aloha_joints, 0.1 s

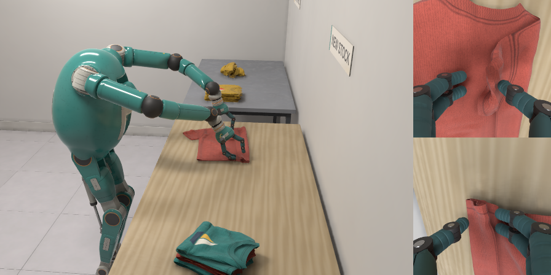R joints 77 36 -79 63 -127 51 58, 690 -161 40, 58 -1 -81, -81 0 -58, 36, tips 0 -27 145, 12 26 146, -12 26 147. L joints 83 37 -85 67 -107 61 53, 624 143 40, 32 1 -95, 95 0 32, 43, tips 0 31 145, 12 -29 146, -12 -29 146. Torso joints 486. Base. Camera 684 -2121 945, -7 92 -39, 100 8 1
[1.452, 0.653, -1.475, 1.174, -1.860, 1.072, 0.929, 0.34, 0.000, 0.031, 0.145, 0.012, -0.029, 0.146, -0.012, -0.029, 0.146, 1.349, 0.631, -1.379, 1.098, -2.216, 0.882, 1.009, 0.28, 0.000, -0.027, 0.145, 0.012, 0.026, 0.146, -0.012, 0.026, 0.147, 0.486, 0.000, 0.000, 0.000]

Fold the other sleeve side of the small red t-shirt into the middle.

[1.463, 0.687, -1.468, 1.244, -1.828, 1.122, 0.947, 0.34, 0.000, 0.031, 0.145, 0.012, -0.030, 0.146, -0.012, -0.030, 0.146, 1.346, 0.673, -1.376, 1.189, -2.199, 0.936, 1.030, 0.29, 0.000, -0.027, 0.145, 0.012, 0.026, 0.146, -0.012, 0.026, 0.147, 0.486, 0.000, 0.000, 0.000]
